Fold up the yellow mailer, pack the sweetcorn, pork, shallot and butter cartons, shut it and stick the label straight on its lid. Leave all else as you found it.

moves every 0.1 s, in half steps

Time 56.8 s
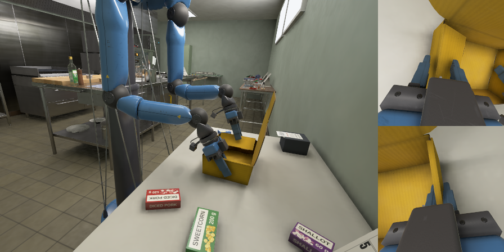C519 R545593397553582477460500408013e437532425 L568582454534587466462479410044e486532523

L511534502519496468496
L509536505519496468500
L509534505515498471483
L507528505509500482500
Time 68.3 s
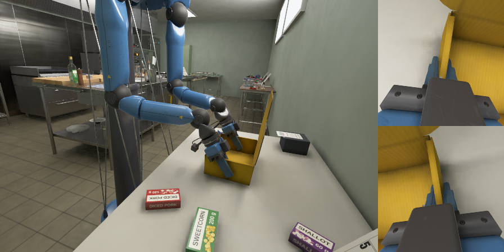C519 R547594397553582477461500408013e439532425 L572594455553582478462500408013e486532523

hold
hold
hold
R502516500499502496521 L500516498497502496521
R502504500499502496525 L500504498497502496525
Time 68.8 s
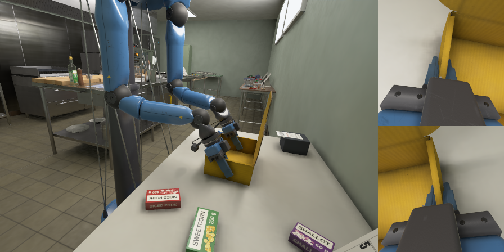C519 R547594397553582478461500408013e439532425 L572594455552582478461500408013e486532524

R502500500 L500500498
hold
hold
hold
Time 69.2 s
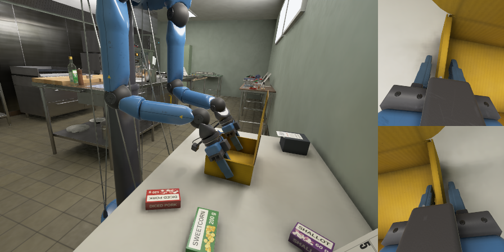C519 R547593397554581477461500408038e438532425 L572593455553581477461500408038e485532524

hold
hold
hold
R492460503 L493466505
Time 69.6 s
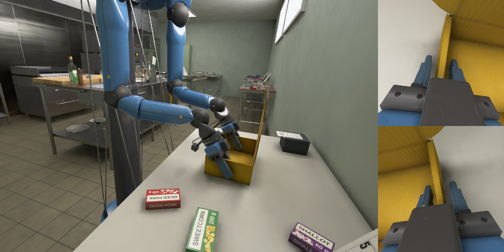C519 R547593397554581477460500408038e438532425 L572593455554581477461500408038e485532525

R482418503500502500540 L487426506
R475408486502514500540 L485406507
R467424463504530501540 L483414507
R465454435507548503540 L490448504
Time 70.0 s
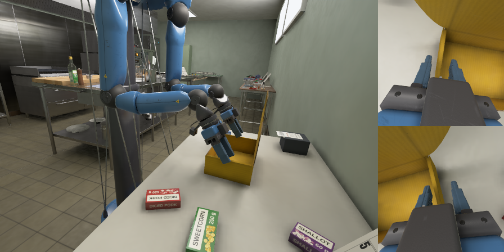C519 R542575394551582473451502413049e434532426 L568575457554581477461500408038e482532528

R463486413509562507537 L498484500
R462502405511566506500
R460506407511566506500
R458504410511568506500
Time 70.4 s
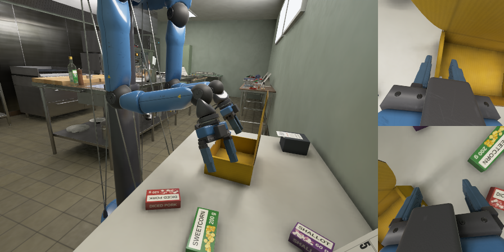C519 R534574374531586460416505446086e441532425 L568573457554581477461500408038e482532528

R456502410511568506500
R456502410509568507500
R457502412509568507500
R459502412511568506500
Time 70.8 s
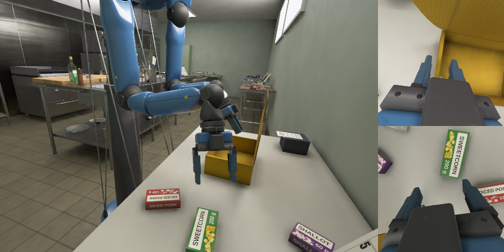C519 R524574355506591458400504495086e453532419 L568573457554581477461500408038e482532528

R462502419511562506500
R476500451507538505500
R491498485502514502500
hold
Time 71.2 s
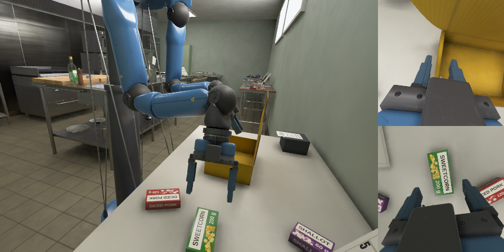C519 R519575343491593464403500525086e461530411 L568573456554581477461500408038e482532528

R498498502498500500500
hold
R499508496
R499542482
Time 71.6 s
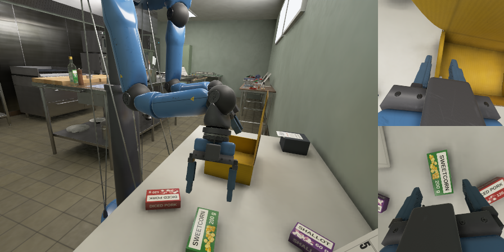C519 R519575343491593463403500525086e461530412 L568573457554581477461500408038e482532528

R497574470
R495578468
R493566473
R495550483 L500500500
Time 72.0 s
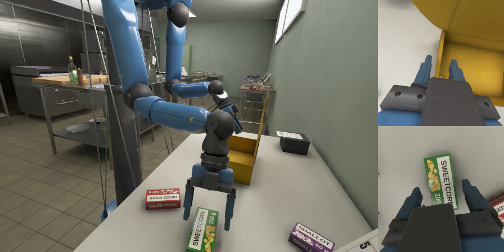C519 R518591337490593464403500525086e462529409 L568573456554581477461500408038e482532528

R496534488
R499516492
R500504498
hold
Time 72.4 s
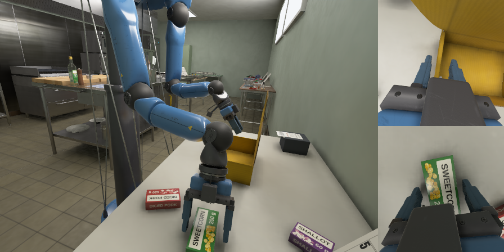C519 R518595335491593463403500525086e463528407 L568573456554581477461500408038e482532528

R498500502500500500465
R500500500
hold
hold
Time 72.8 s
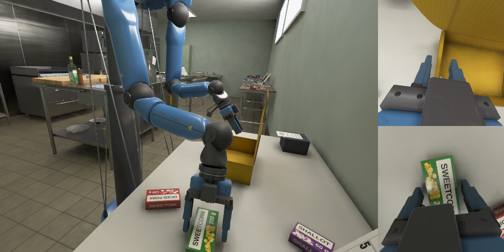C519 R518596335491593463403500525074e463528408 L568573456554581477461500408038e482532528

hold
hold
hold
hold
R500500500500500500493
R500500500500500500504
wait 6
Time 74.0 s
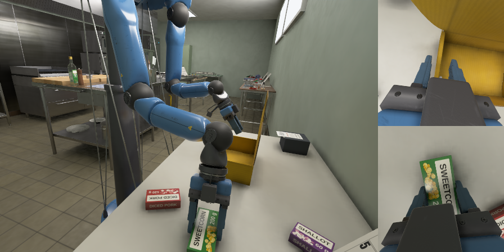C519 R518596335491593463403500525058e463528407 L568573456554581477461500408038e482532528

R501456506500496500500
R505416519500490500500
R518422550502474500500
R528448582502458502500
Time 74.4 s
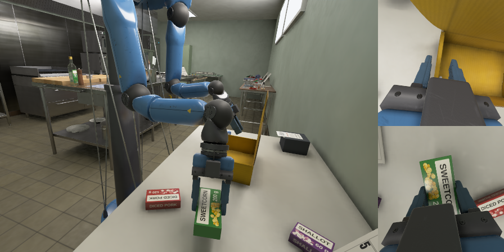C519 R521582343496593463401500510058e460530411 L568573456554581477461500408038e482532528

R533464598500450502500
R533472602502448502500
R533474602504446501500
R535474602502446502500
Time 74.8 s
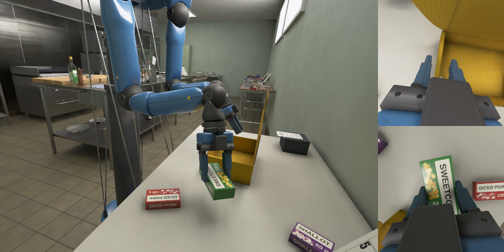C519 R528576365509593466404499471058e452532420 L568573457554581477461500408038e482532528

R535474602502446502500
R534474604502446502500
R534476604504446501500
R538478603504446501500
